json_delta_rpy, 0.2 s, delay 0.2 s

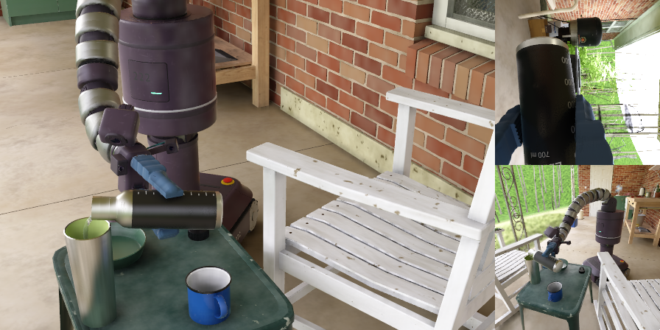R 825 399 688, 61 79 -4, -7 11 99, 70. Camera 1765 875 1233, -85 -30 -42, -33 95 -1

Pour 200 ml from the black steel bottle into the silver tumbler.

{"arm": {"position": {"x": 0.1, "y": -0.6, "z": 1.0}, "rotation": {"roll": 0.4, "pitch": 0.2, "yaw": 0.0}, "grip": 0.52}}
